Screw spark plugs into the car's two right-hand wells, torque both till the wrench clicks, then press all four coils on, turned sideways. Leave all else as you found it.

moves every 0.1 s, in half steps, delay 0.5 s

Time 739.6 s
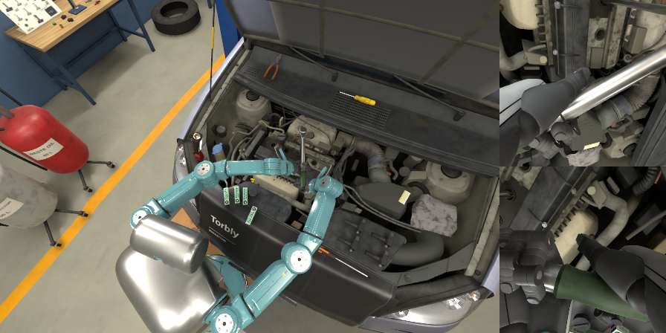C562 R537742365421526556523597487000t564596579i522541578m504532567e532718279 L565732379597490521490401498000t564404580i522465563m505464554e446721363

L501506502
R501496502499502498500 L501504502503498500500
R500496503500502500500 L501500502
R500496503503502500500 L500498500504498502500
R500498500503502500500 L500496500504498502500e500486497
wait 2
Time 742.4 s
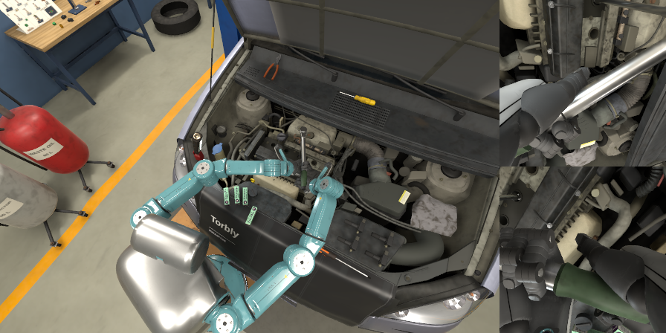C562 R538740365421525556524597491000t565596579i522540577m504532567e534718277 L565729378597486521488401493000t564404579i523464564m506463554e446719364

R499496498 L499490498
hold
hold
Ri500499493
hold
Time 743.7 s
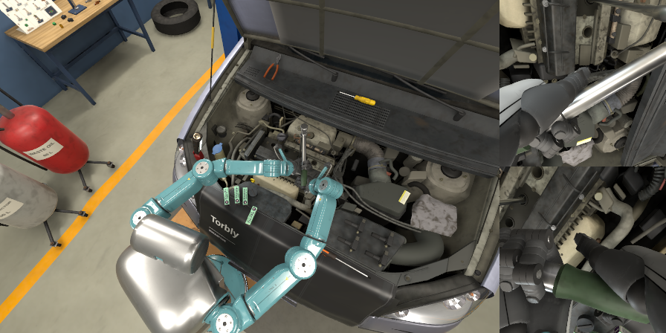C562 R537738365421524557526596495000t566595579i521540577m504532567e536718275 L564726378597484521486401490000t565404580i522464564m506463554e445718364

R467482478 L470480478
R465486478 L467482478
R465486478 L467482478
R466486479e512494471 L470484478
R469486479 L472484480
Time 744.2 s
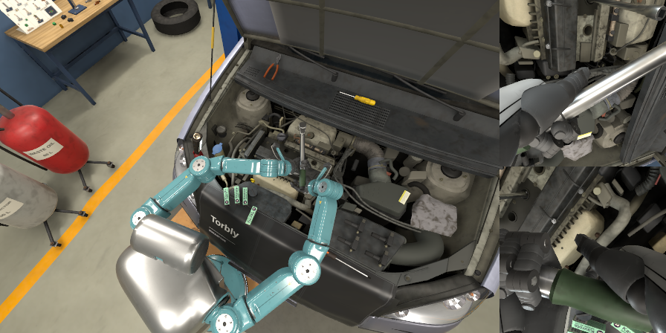C562 R534732362421523557525597495000t565595580i523578604m505577609e539717271 L561719375597484521486401490000t565404580i522464564m506463554e443714366

R476488484 L478488484
R485492489 L486492491
R501494489t499501500 L496496495
R517494483 L499496498
R537490473
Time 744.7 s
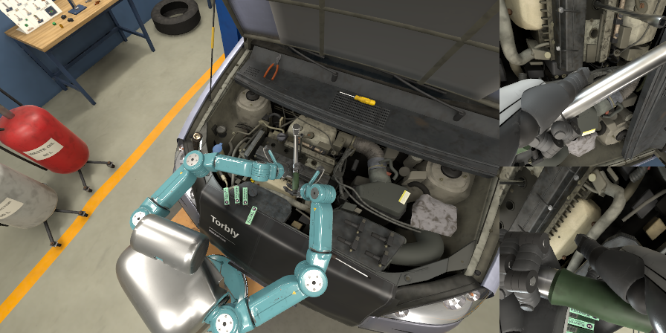C562 R526728356421523557525597495000t565595580i523580605m505584611e543717262 L553714369597484521486401490000t565404580i522464564m506463554e437711371

R554488461
R561486454t500499500
R564486449500502500500t501499500 L497500497
R560488444500508500500 L485498492501500504500
R554492440500514500500 L468496485501502507500
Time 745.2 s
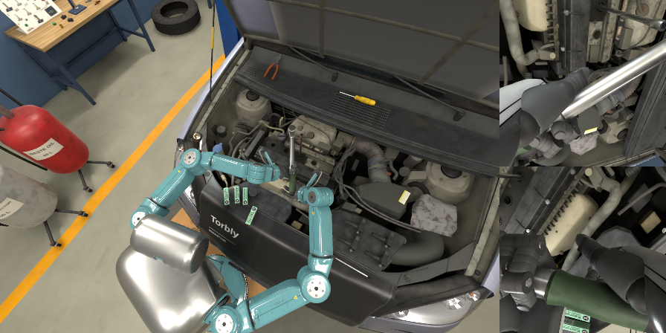C562 R524726352421523557525597495000t564596580i523580605m505584611e544716259 L550713367597484521486401491000t565404579i522464564m506463554e435710372

R548494434500522500500 L444494469501504510500
R544498429500528500500 L423494458499506511500e454480527
R542500426500530500500 L410492451499508514500e449474526
R540502428500530500500 L406492450499508514500e450474522
R539500432500528500500 L403494450498508515500e452474518
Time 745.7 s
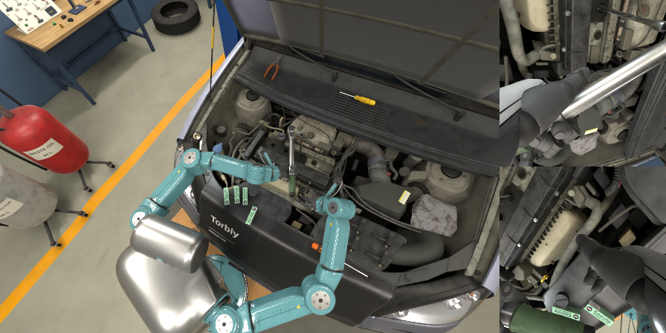C562 R540723340423523559525597494000t564596580i523580605m505584611e547716250 L549713366597485521487401491000t565404579i522464564m506463554e435710373

R535500437498526501500 L404496451498508515500e451474517
R529500451498520501500 L408494453498508515500
R519500467500514500500 L415494455499508514500
R508500485 L434494464499506511500
R502500496 L457496479499504508500
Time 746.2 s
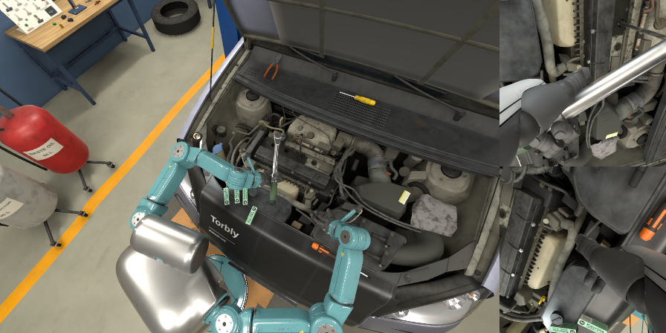C562 R553723323439523576523597489000t564596580i523580605m505584611e550718229 L529712355598493516494400493000t564404579i522464564m505463554e423705379

L481498490
hold
L500498497503500503500
hold
L499498498503500503500
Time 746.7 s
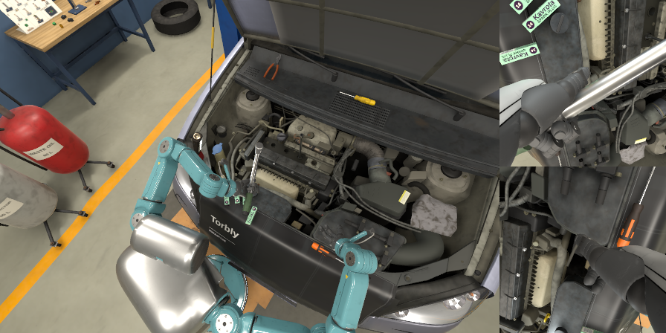C562 R560723312452523585520597485000t564596580i523580605m505584611e548719217 L506712343599503510504400496000t564404579i522464564m505463554e412701383

hold
L500498500503500503500
hold
Rt502498501i500501502m500499500 L500496500503500503500
Rt511480513i498506511m500491497
